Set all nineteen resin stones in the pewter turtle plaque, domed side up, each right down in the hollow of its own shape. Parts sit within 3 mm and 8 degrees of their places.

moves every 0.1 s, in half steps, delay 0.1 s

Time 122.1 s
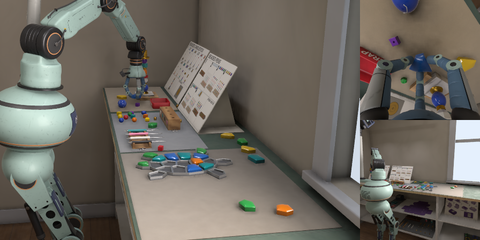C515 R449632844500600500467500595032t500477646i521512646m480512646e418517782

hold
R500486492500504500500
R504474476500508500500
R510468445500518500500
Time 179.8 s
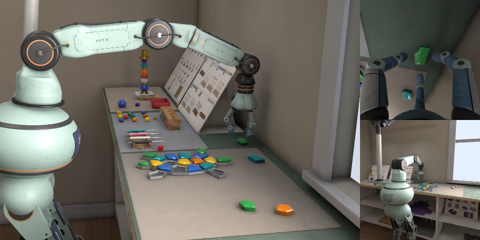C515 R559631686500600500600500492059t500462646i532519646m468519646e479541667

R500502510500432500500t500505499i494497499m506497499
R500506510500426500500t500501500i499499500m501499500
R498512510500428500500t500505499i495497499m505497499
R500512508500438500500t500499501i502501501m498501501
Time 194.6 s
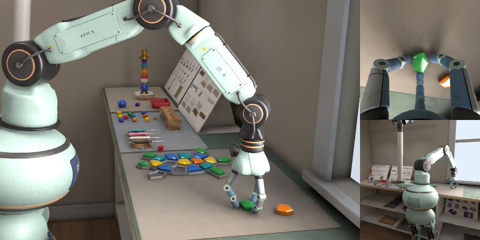C515 R545638546500600500600500491043t500471647i526515647m475515647e483516563

Rt500505500i496497500m504497500
Ri496498500m503498500
Rt500502499i496498498m504497498
Rt500505497i492495496m508495496
R500498500i492495496
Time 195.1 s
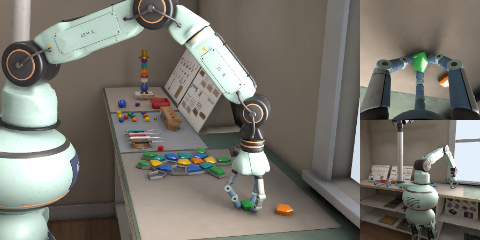C515 R545638546500600500600500491037t500474647i523514647m478513647e483516563

R500490500t500506498m508497497
R500480500
R500472500
R500472500
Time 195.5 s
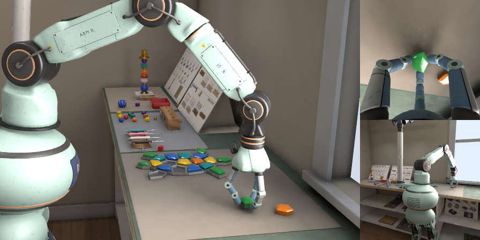C515 R545635546500600500600500491035t500474646i523513646m479512646e483515563

R500476500t500505498
R500484500
hold
R500498500
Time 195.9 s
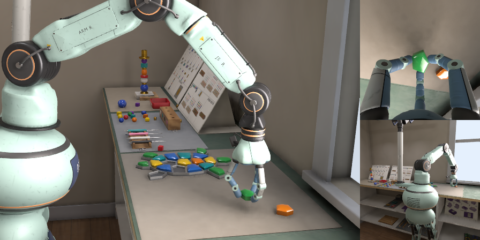C515 R545631546500600500600500491035t500475646i523513646m479512646e481512564

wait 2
R495490505500502500500
R484480513500510500500
R463472532500524498500
R440472551500536500500
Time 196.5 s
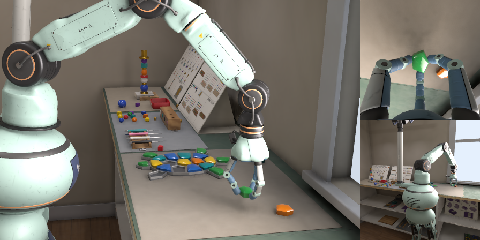C515 R543629547500600500599500488035t500475646i523513646m479512646e480509565

R424482565500544502500
R414494571500552502500
R412500573500554500500
R411498575500554500500
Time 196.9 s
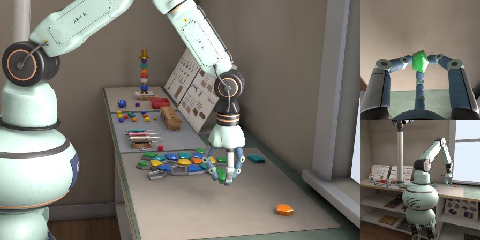C515 R528625561500600500590500457035t500475646i523513646m479512646e472496572

R411498577500556502500
R413500575500554502500
R411500575500554502500
R411500575502556500500
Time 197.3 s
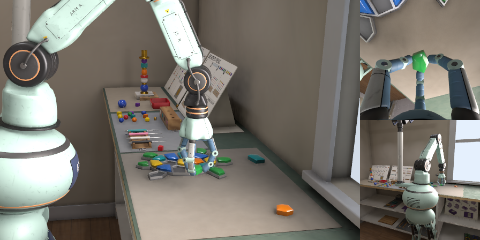C515 R509625577501600499566499424035t500475646i523513646m479512646e465487581

R414508571502554500500
R417516570500552502500
R433526555500542502500
R450534543502532500500
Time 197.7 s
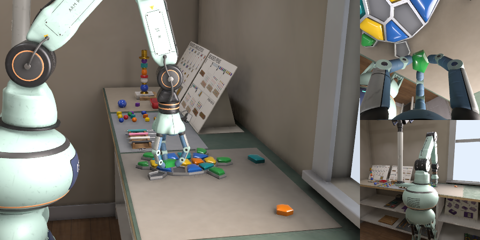C515 R490627593500600500531499405035t500475646i523513646m479512646e460482590

R474528522502518500500
R492514508
R498506501500502500500
hold
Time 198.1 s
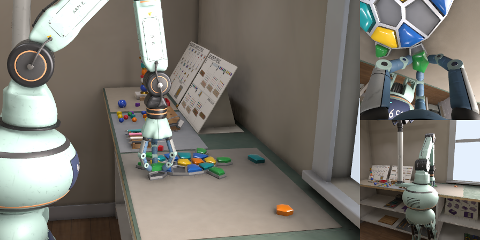C515 R483632599500600500516500401035t500475646i523513646m479512646e462485595

hold
R500500500
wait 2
R499502506
R498504510
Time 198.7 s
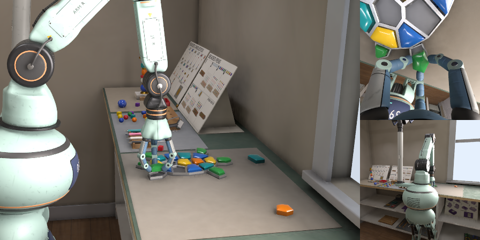C515 R483633599500600500516500401035t500475646i523513646m479512646e462485595

R499506506
R500506502
R500508500
R500510500
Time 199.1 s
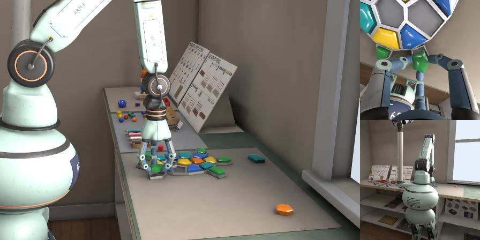C515 R482634600500600500516500401035t500475646i523513646m479512646e463486596

R500512500
R500510500t500504499i494496498m505498498
Rt500501500i498499500m502499500
Rt500499500i501501500m499501500
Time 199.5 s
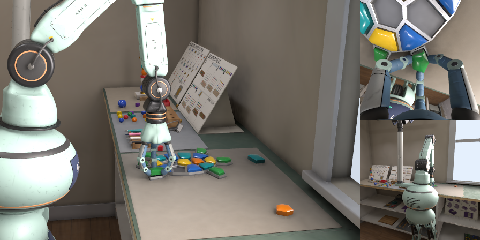C515 R482636600500600500516500401036t500475646i523513646m479512646e465488596

R500500500t500497500i503502500m497502500
hold
hold
Rt500498500m498501500
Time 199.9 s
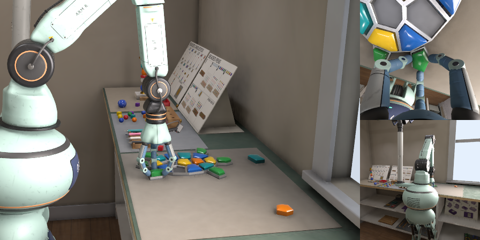C515 R482636600500600500516500401041t500472646i526514646m477514646e465488596

Rm498501500
hold
Rt500499500
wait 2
R502486500
R507470504500496500500m499500500
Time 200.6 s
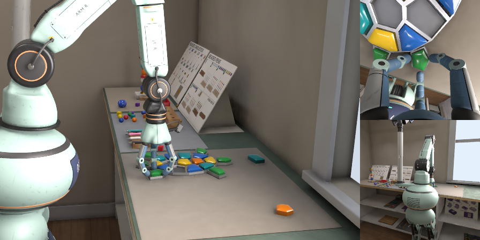C515 R482636600500600500516500401045t500470646i527515646m474515646e465488596

R526454511500488500500
R549446520500478500500t500493500i505504500m494503500
R577462532500468500500t500490500i508505500m491505500
R597484541500458502500i508505500
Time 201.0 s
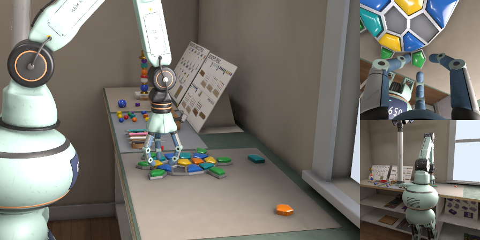C515 R488627603501600500524500403047t500468646i527515646m473516646e459483595

R608498546500454502500
R610502546500454500500
R610502546502452499500
R608500546502452499500
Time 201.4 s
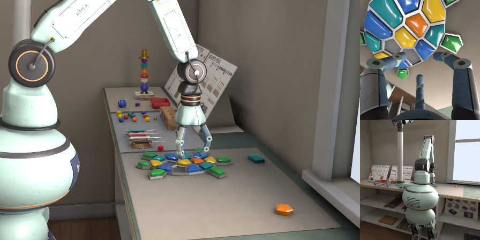C515 R510625612499600499555500416065t500460646i535520646m465520646e465489599

R612500547500452498500
R612500547500454498500
R612500547502454499500
R610502546502454499500
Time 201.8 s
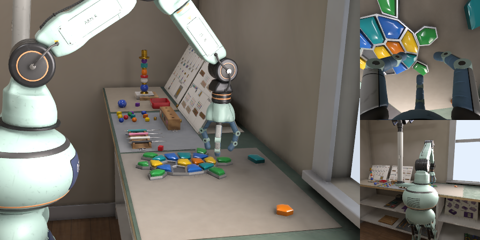C515 R534625622499600500581500441065t500460646i535520646m465520646e474502604

R612506547500452498500
R606512545500456498500
R590520537500462498500
R565526527501472496500
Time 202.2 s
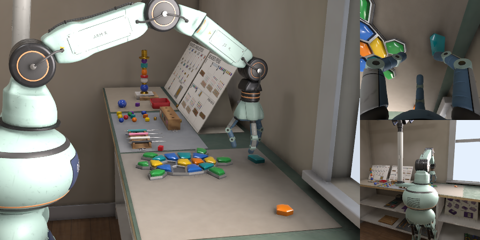C515 R557626632499600500596501472065t500460646i535520646m465520646e484525608

R537520516501486496500
R516512508500494498500
hold
R502502500
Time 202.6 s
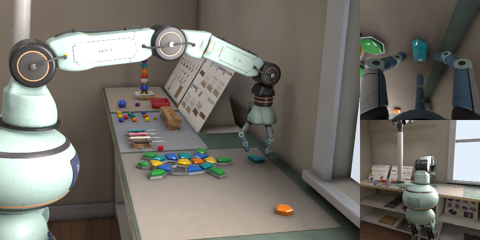C515 R567631636499600499599500486065t500460646i535520646m465520646e488543610

hold
hold
R500500500
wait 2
R494508509500502500500t500502500i498498500m502499500
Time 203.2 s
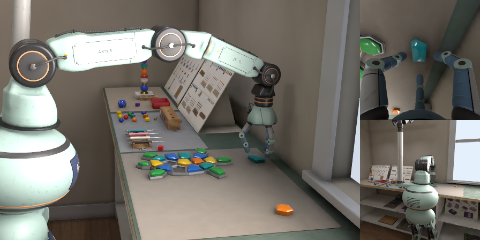C515 R567631636500600500599500486065t500460646i535520646m465520646e488543610

R488514516t500505499i493496499m507496499
R488510514t500501500i498499500m502499500
R495508505t500505499i494497499m506497499
R500518500t500500501i499500500m501500500
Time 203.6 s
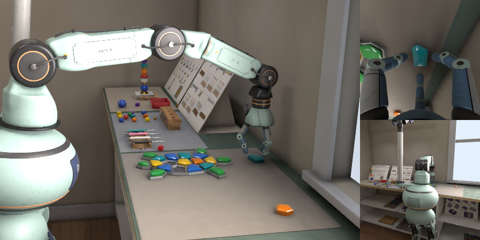C515 R565633638500600500599500485057t500463646i531518646m469518646e487542612

R500528500t500504500i495497499m505497499
R500526500t500500501i499499500m501500500
R500518500t500504499i495497499m505497499
Rt500500501i502501501m498501501
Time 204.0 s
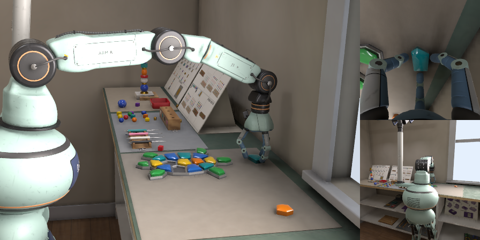C515 R565637638500600500599500485051t500465646i528516646m472516645e488545612

hold
R500500500t500504500i498499501m502499501
Rt500506500
hold
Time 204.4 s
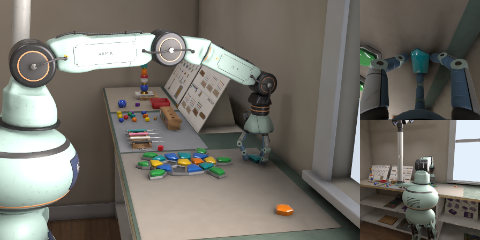C515 R565638638500600500599500485052t500466647i529517646m471517646e488546612

Rt500505500i496498500m504498500
Rt500504500i496498500m504498500
Rt500503499i496498499m503498499
Rt500506498i492495497m507496497
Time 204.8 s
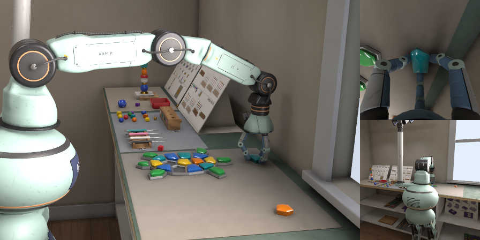C515 R565638638500600500599500485042t500472647i525515647m475515647e488546612

Rm507495497
Rt500507497i491494496m508495497
R500494500t500507498i491495497
R500484500
